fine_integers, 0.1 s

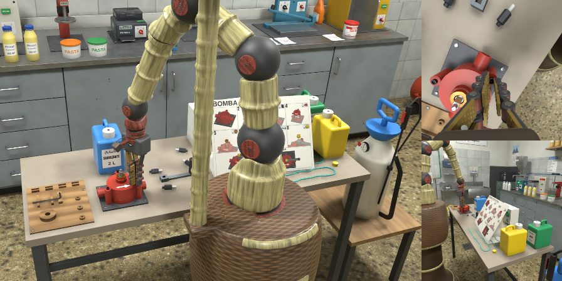R 385 274 84, 0 0 -100, -85 -53 0, 7. Base. Camera -930 528 1012, 81 -32 -50, -33 -94 6
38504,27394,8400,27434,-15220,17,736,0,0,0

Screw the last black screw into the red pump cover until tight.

38796,27370,8324,22221,-22237,-50,0,-5,-8,1
